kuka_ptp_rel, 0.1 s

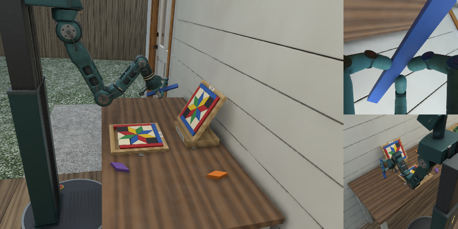R joints 2 17 124 -1 -112 -66, 553 68 991, 63 55 -54, -1 70 71, 26, tips 0 -24 136, 17 10 135, -17 10 134. Torso joints 662. Base. Camera 170 -1185 1431, 31 85 -42, 95 -30 9

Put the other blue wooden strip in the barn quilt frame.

PTP_REL {A1 2.58, A2 -1.58, A3 3.22, A4 1.36, A5 -0.13, A6 8.97}
GRIP(11.2)
